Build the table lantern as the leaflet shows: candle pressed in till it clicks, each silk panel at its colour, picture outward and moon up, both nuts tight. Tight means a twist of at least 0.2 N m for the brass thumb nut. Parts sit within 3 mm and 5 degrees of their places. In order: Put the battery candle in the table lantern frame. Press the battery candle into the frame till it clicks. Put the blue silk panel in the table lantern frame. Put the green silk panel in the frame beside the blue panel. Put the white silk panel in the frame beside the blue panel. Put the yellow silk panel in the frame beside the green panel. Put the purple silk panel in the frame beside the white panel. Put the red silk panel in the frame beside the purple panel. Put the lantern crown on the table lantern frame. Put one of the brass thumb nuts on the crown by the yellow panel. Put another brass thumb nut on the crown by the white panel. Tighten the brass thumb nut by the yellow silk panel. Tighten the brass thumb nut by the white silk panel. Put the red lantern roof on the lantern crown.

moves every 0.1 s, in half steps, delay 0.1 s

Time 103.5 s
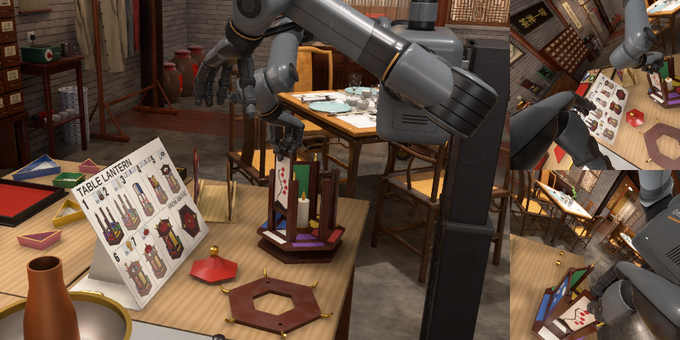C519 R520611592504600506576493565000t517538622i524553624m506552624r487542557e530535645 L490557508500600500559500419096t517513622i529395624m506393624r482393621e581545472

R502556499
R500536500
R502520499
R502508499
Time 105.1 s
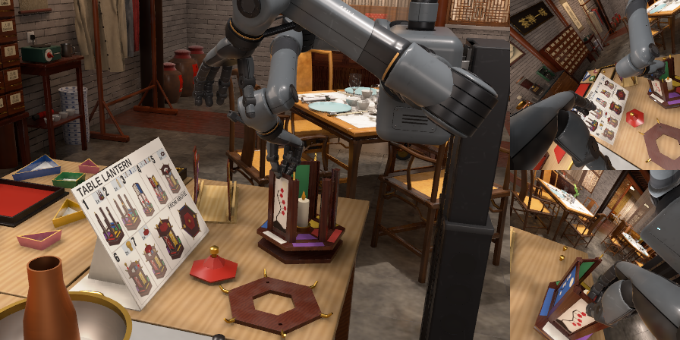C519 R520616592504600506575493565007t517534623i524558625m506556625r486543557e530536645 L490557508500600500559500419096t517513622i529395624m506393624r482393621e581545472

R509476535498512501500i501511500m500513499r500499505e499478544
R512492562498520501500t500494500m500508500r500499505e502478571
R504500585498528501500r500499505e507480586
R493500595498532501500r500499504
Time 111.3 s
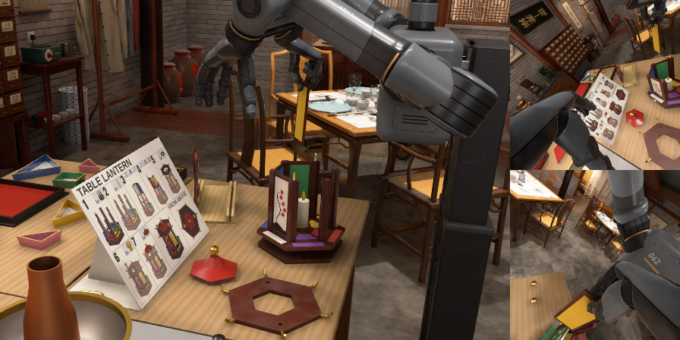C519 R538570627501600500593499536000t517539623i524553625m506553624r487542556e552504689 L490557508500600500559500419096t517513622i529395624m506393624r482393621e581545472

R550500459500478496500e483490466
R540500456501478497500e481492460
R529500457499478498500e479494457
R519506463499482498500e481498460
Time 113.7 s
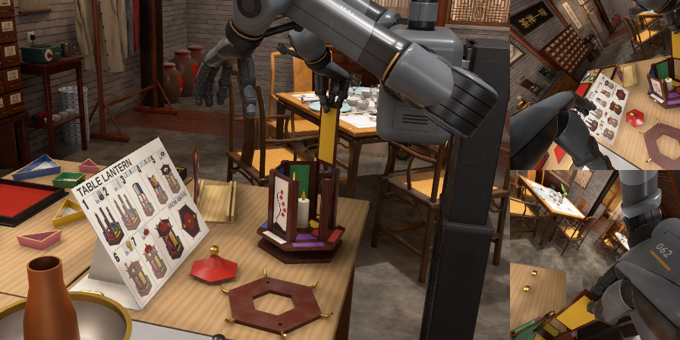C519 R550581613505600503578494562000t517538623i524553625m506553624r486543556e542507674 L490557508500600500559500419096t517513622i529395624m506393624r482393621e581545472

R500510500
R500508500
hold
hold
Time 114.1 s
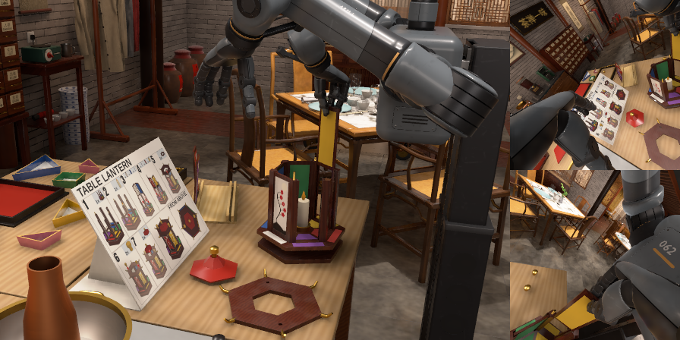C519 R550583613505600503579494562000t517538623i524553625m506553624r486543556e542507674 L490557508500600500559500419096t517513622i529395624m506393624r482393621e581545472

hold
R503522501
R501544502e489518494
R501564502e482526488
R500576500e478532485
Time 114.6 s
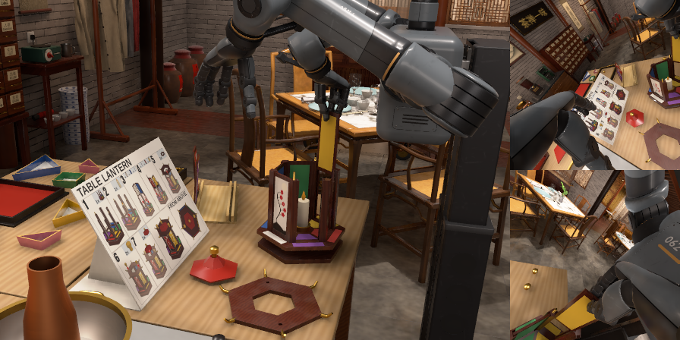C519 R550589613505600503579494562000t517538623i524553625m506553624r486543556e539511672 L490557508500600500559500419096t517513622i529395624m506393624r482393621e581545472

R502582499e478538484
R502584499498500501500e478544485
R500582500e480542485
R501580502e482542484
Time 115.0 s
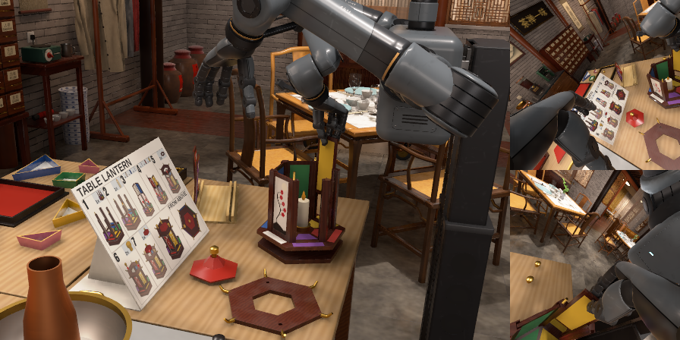C519 R550607613505600503579494562000t517538623i524553625m506553624r486543556e535520669 L490557508500600500559500419096t517513622i529395624m506393624r482393621e581545472

R503568501t507534482i498476487e486536482
R500554500e489528485
R500536500
R502520499
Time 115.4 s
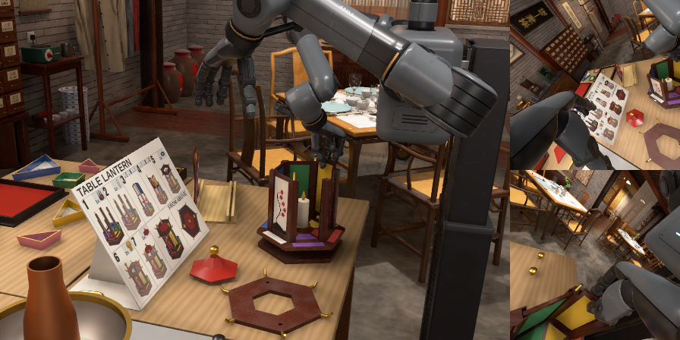C519 R550621613505600503579494562000t517538623i524553625m506553624r486543556e532527665 L490557508500600500559500419096t517513622i529395624m506393624r482393621e581545472

R500508500
hold
hold
hold
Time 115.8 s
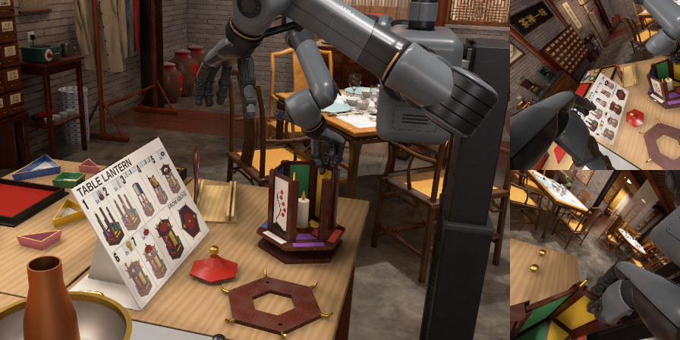C519 R550623613505600503579495562000t517538623i524553625m506553624r486543556e532528665 L490557508500600500559500419096t517513622i529395624m506393624r482393621e581545472

hold
Lr501508501
Lr503537497
Lr505562472
Lr504552452
Lr501526456
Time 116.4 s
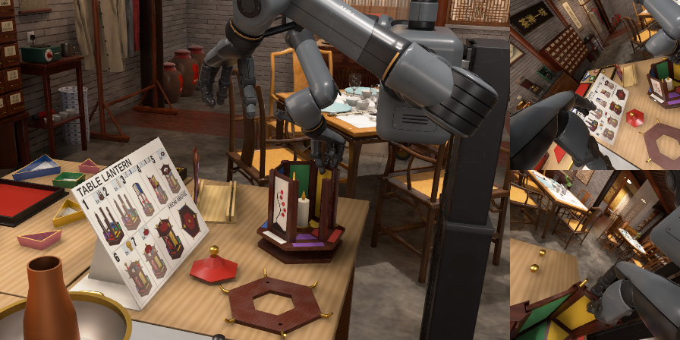C519 R550623613504600503579495562000t517538623i524553625m506553624r486543556e532527665 L490557508500600500559500419096t517513622i529395624m506393624r487455594e581545472

Lr500505477
Lr500502492
Lr500500495
Lr500499496
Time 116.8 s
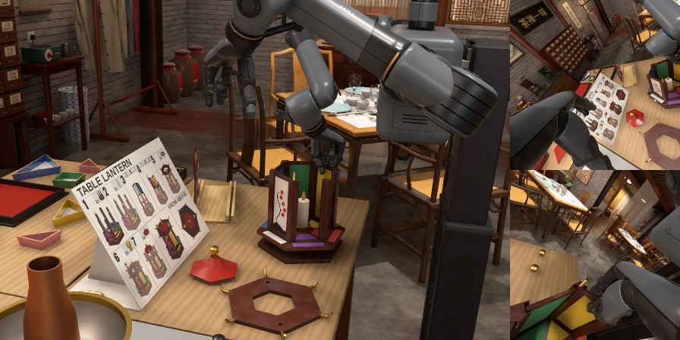C519 R550623613504600503579495562000t517538623i524553625m506553624r486543556e532527665 L490557508500600500559500419096t517513622i529395624m506393624r487461569e581545472

Le488524498
Le479544502
L500498500e479544502
Le474544505
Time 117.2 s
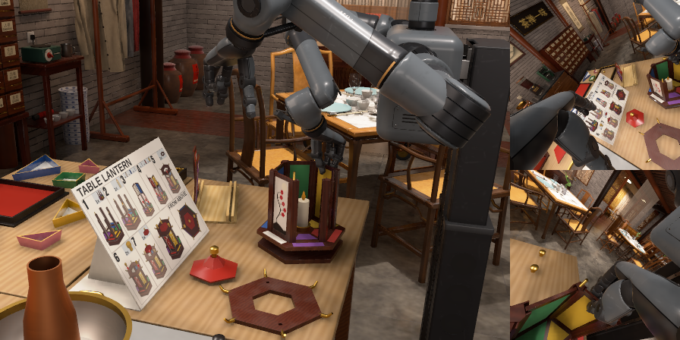C519 R550623613504600503579495562000t517538623i524553625m506553624r486543556e532527665 L490557508500600500559500419096t517513622i529395624m506393624r487460567e577552472

Le470544506
Le469548509
L499498498e468546512
Le467548514
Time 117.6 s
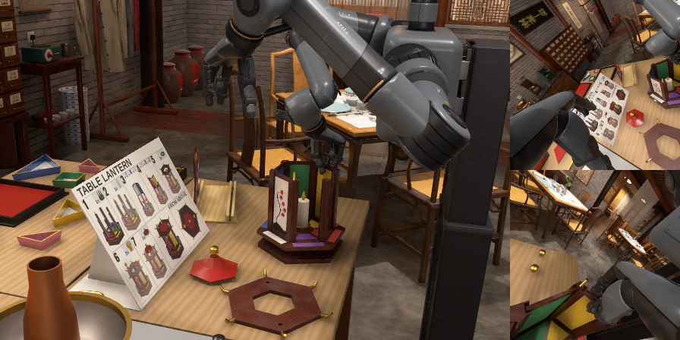C519 R550623613504600503579495562000t517538623i524553625m506553624r486543556e532527665 L490557508500600500559500419096t517513622i529395624m506393624r487460567e571562474

Le464548518
Rt503522491i499485493m500490495 L499498507498498501500t500496501i500505501m500505500e462540519
R500498500t500504499i500497499m500498499 L496498526498496501500t500490502i499510501m500510500e470528515
Rt500499500i500501500m500501500 L492500552500490500500t500490501i499510500m500512500
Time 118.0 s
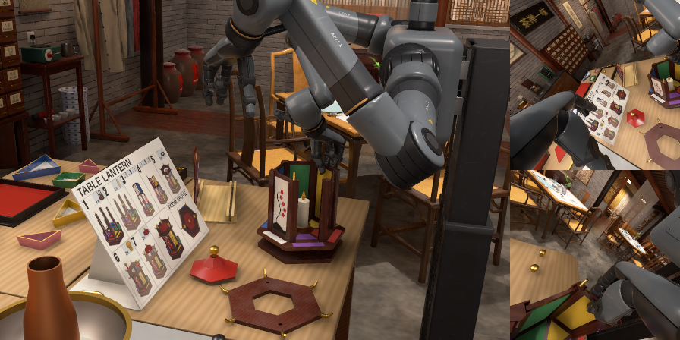C519 R550623613505600503579494562000t517537623i524554625m506553624r486543556e532527665 L489557510500600499560499420092t517508623i528402626m506398624r487460567e564571477

R501496502t500499500i500501500m500501500 L484500583500484500500t500488500i499508499m500512500
R503492501t500499499i500501499m500501499 L479500607500480500500t500488500i499508499m500512500
R500480500t500498499i500502499m500502499 L476500621500478500500t500488500i499511500m500512500
R498460501t500493500i501510500m500508500r500499503 L475506624501478502500t500486500i499511500m500512500
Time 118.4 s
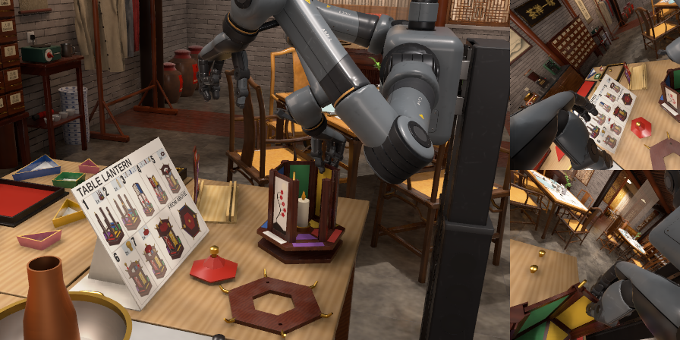C519 R550621613504600503579495562004t517535623i524556624m506556624r486543556e532526666 L485557531501600499571498429062t517493624i527414625m506414624r487460567e559564477

R500434500t500487500i501514500m500513500r500499505e513462516 L476518626501476502500t500488500i499512500m500512500
R503420501500506500500t500485501i502516500m500516501r500499505e520454520 L477530619503478501500t500490500i499512500m500512500
R500424500500520500500i501511500m500512501r500499505e523456527 L481536602503480501500t500491500i500505500m500505500
R500432500500532500500r500499505 L484540588503482503500t500498500i500505500m500505500e474432511
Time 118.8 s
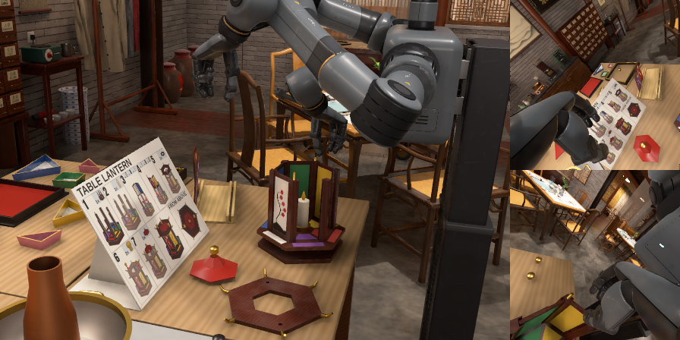C519 R550606613504600502582495556036t517520624i526573625m506572625r487541562e536517671 L479563556501600498581498442035t517479624i526428625m506428625r487460567e552547478

R499434503500544500500m500503500r500499504 L482544584503484503500t500498500e448484525
R499428507500562500500 L478548590503482501500m500501500e415546541
R495422513500578500500 L477552602503480501500t501488498i500506499m500505499r500500498e399570559
R485416541500590500500e582480613 L474556616501480502500t500499500i500501500m500501500r500500499
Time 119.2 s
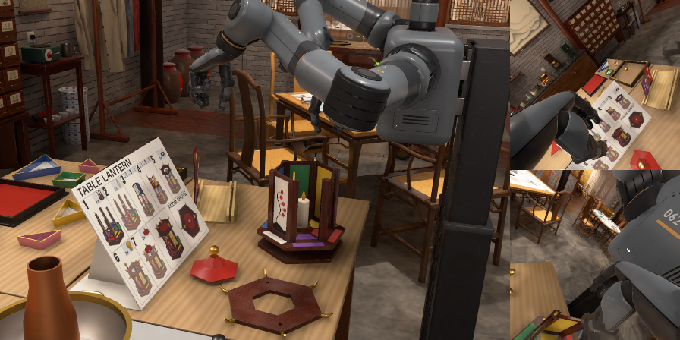C519 R549590614504600500599496516040t517518624i526575625m506575625r487540566e545509684 L475573575501600500588499453027t517475623i525432625m506431624r487460566e536551486

R480416579500596500500e614496636 L475560624501478502500t499500500i500499500r500500501
R475436613500600500500e645504633 L478560630501478502500r500500501
R471460630500602500500e664512612 L478562630501478502500t500501500m500499500
R469480634502600499500e666526585 L476562626501476502500
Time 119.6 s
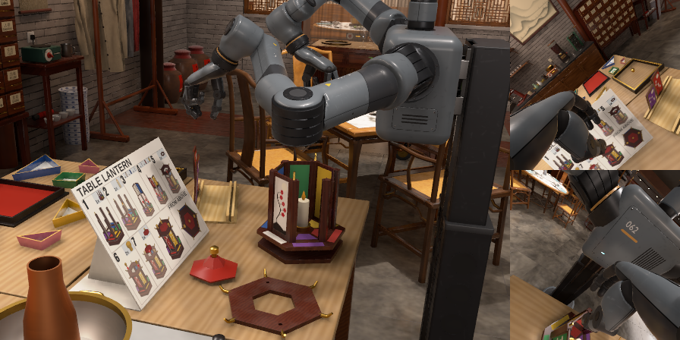C519 R544576636502600497584497446040t517518624i526575625m506575625r487540566e575510711 L469586602501600500595499468028t517475623i526431625m506431624r487460567e517563509

R467492630504600500500e659536560 L475564624501476502500
R466500628504600500500e647542537 L472566621501476502500
R465500631503600501500 L473566623501476502500
R466500633503600501500 L475564624501476502500
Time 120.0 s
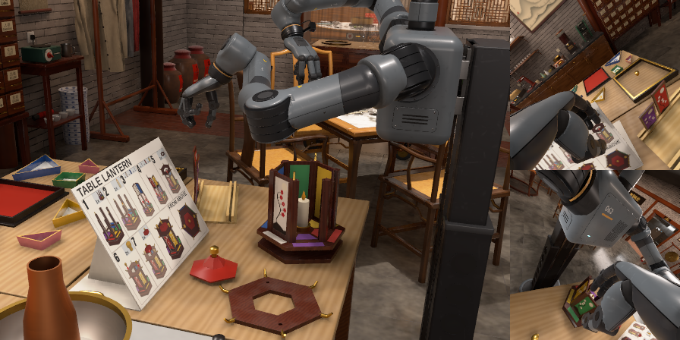C519 R536575664500600497524497403040t517518624i526575625m506575625r487540566e607518721 L464599628501600500599499485028t517475623i526431625m506431624r487460567e508569537

R466500633504600498500 L475564624501476502500
R465500631504598498500 L478566610501480502500
R463500631504600500500 L479566592501482502500
R464500629504600500500 L486564558503488501500
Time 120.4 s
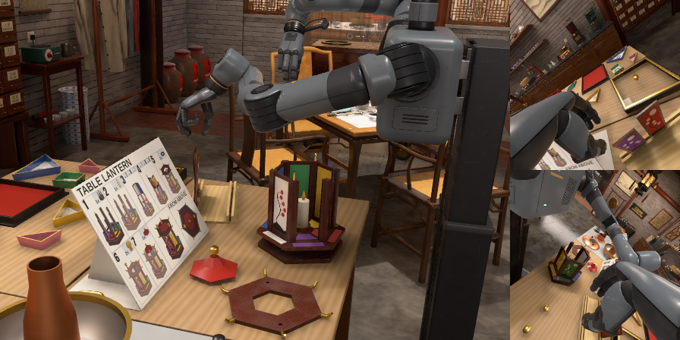C519 R529575693500600498451498413040t517518624i526575625m506575625r487540566e625524719 L459613652501600499600499500028t517475623i526431625m506431624r487460567e510571565

R466498628504598500500 L494560527503494501500
R465498626504598500500e523508492 L498548505
R464498618504594500500 L497532497
R470498592504572500500 L499516498
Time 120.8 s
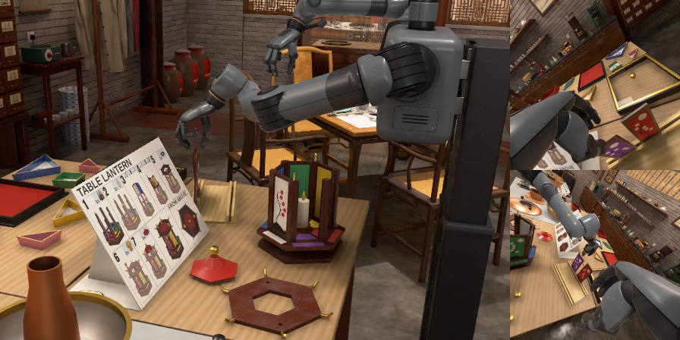C519 R522575720501600499406500467040t517518624i526575625m506575625r487540566e631525717 L458622656500600500600500503028t517475623i526431625m506431624r487460567e513574570

R479500562503546501500
R489500531503524501500 L500502500
R495498509
hold
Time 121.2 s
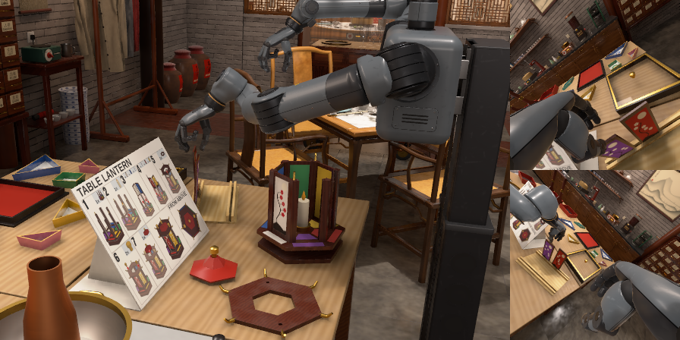C519 R519575729500600499401500490040t517518624i526575625m506575625r487540566e630525717 L458623656500600500600500503028t517475623i526431625m506431624r487460567e513574569

hold
hold
hold
L505512496
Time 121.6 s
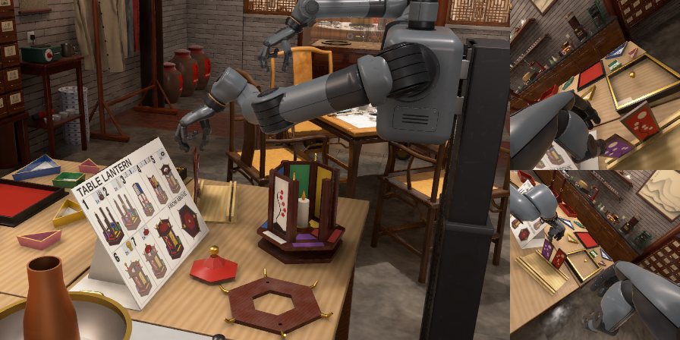C519 R519575729500600500401500489040t517518624i526575625m506575625r487540566e630525717 L458623656500600500600500503028t517475623i526431625m506431624r487460567e513574569

L509524492e499508487
L509532490e500510489
L506534493501498502500
L505530496
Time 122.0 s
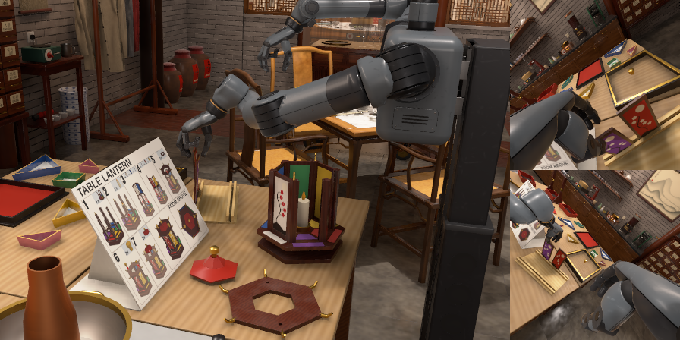C519 R519575729500600500401500489040t517518624i526575625m506575625r487540566e630525717 L459630654500600500600500503028t517475623i526431625m506431624r487460567e514577568

L502520499500500500500
hold
hold
hold
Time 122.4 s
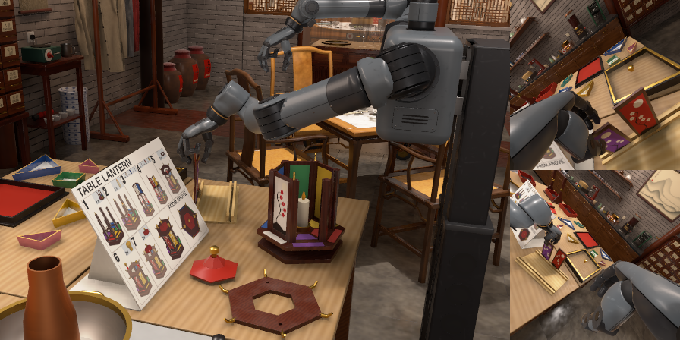C519 R519575729500600500401500489040t517518624i526575625m506575625r487540566e630525717 L460632654500600500600500503028t517475623i526431625m506431624r487460567e514578568

Lt500498500i500503500m500502500
Lt500496500i500505500m500505500
Lt500496500i500505500
Lt500496500i500505500m500505500
Lt500497500i500505500m500505500
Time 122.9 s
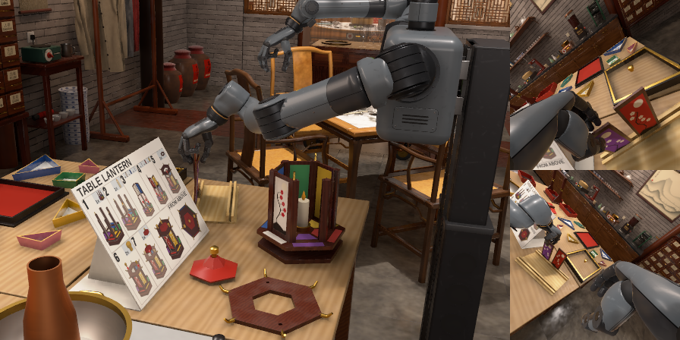C519 R519575729500600500401500489040t517518624i526575625m506575625r487540566e630525717 L460632654500600500600500503018t517471623i525436625m506436624r487460567e514578568

Lt500497500i499505500m500505500
Lt500497500i499506500m500505500
Lt500496500i499506500m500505500
Lt500496500i499506500m500505500
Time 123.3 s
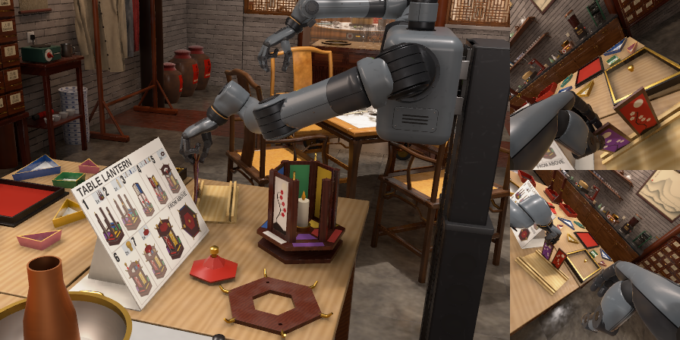C519 R519575729500600500401500489040t517518624i526575625m506575625r487540566e630525717 L460632654500600500600500503008t517467623i524443625m506443625r487460567e514578568

Lt500496500i500505499m500505500
Lt500496500m500505500
Lt500494498i500504498m500503498
Lt502479492i499511496m500509495r500500497
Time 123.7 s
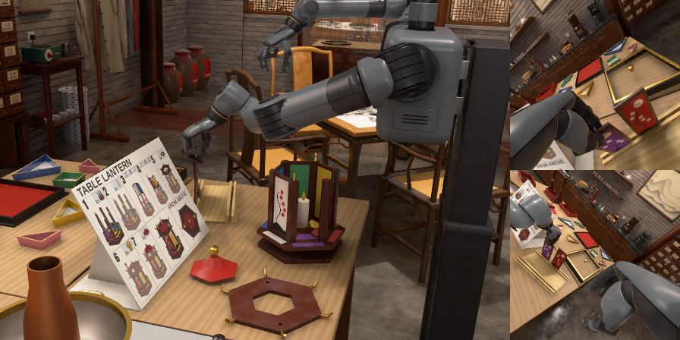C519 R519575729500600500401500489040t517518624i526575625m506575625r487540566e630525717 L460632654500600500600500503002t517465624i524447624m506447625r487460567e514578568

Lt505466483i499517492m500514490
Lt505464481i498519491m500516490r500500497
L502500499i498520490m500517490r500500497
L502498499t506465481r500500497
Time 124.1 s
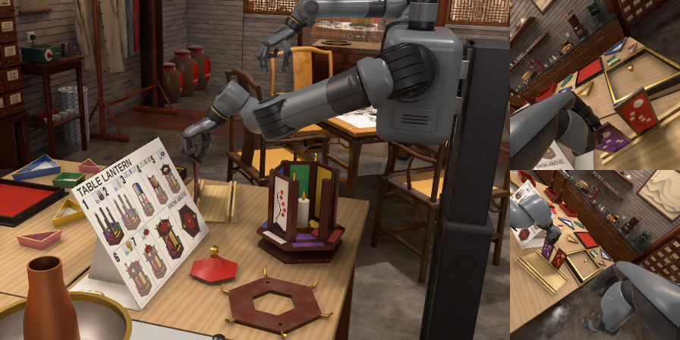C519 R519575729500600500401500489040t517518624i526575625m506575625r487540566e630525717 L460632654500600500600500503000t516463623i524448624m506447624r487460563e514578568

L502486499r500500497
L504468498r500500497
L510440489500510500500
L522418475500522500500r500499498e473476444
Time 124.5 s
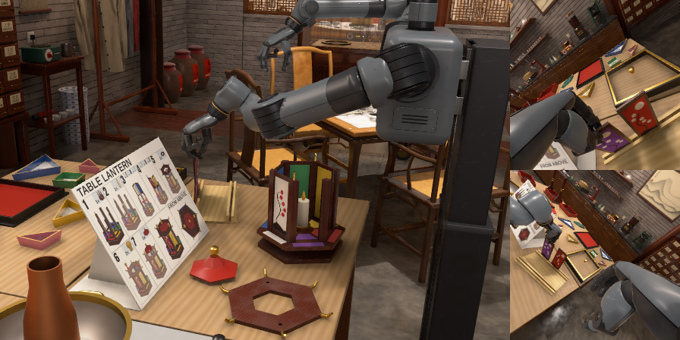C519 R519575729500600500401500489040t517518624i526575625m506575625r487540566e630525717 L461625653499600500600501501000t517462622i524448625m506447624r487460559e513576565

L541406454500540500500e471474408
L557400436500554500500e476474384
L566400426500564500500i498521490r500499499
L569400422500568500500
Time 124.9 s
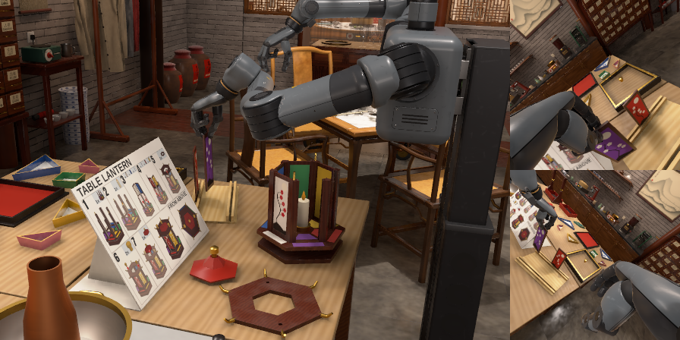C519 R519575729500600500401500489040t517518624i526575625m506575625r487540566e630525717 L471605642498600501594502465000t517462622i524447625m506447624r487458558e508571542

L570400424500568500500
L570402426499568498500
L570402426499568498500
L570402426500568500500
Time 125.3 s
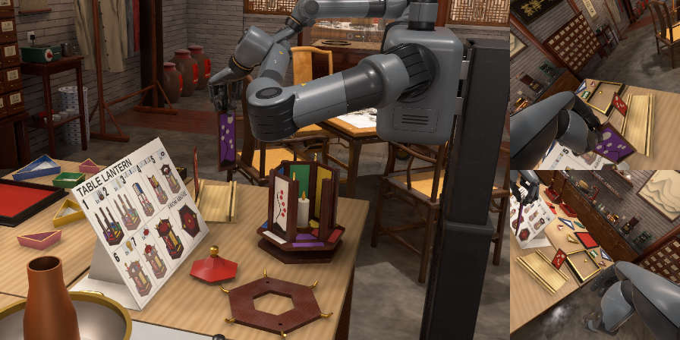C519 R519575729500600500401500489040t517518624i526575625m506575625r487540566e630525717 L486584626498600502566503425000t517462622i524447625m506447624r487458557e511563519

L570412424500568500500
L570426424499568498500
L568452427499566498500
L563474434501562497500
